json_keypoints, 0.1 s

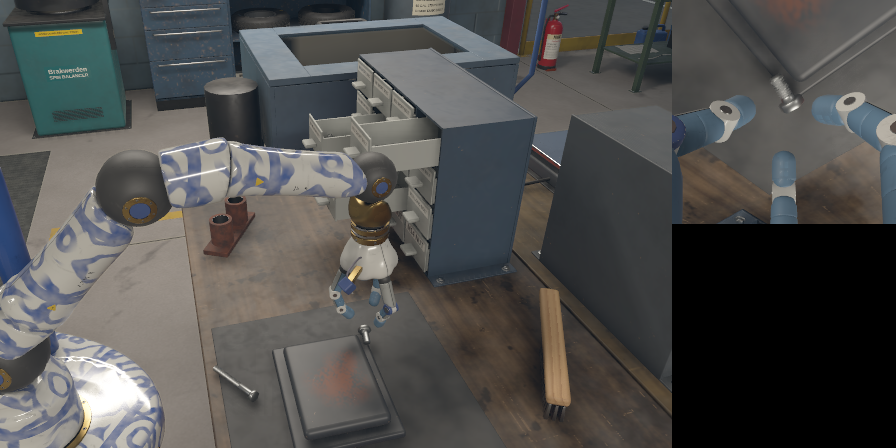R 515 300 77, 0 1 -100, -81 59 0, 43, tips 0 -30 146, 26 15 147, -26 15 147. Camera 706 -448 729, -27 81 -53, 95 31 0
{"arm": {"points": [515.0, 299.4, 197.1, 541.1, 281.9, 77.1, 489.8, 319.0, 77.2], "thumb": [0.0, -29.9, 146.5], "index": [25.6, 14.7, 146.7], "middle": [-25.6, 14.7, 146.7]}}

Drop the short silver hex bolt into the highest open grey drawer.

{"arm": {"points": [513.1, 300.2, 187.5, 539.3, 282.8, 67.4, 487.8, 319.7, 67.5], "thumb": [0.0, -30.0, 146.4], "index": [25.8, 14.7, 146.7], "middle": [-25.8, 14.8, 146.7]}}
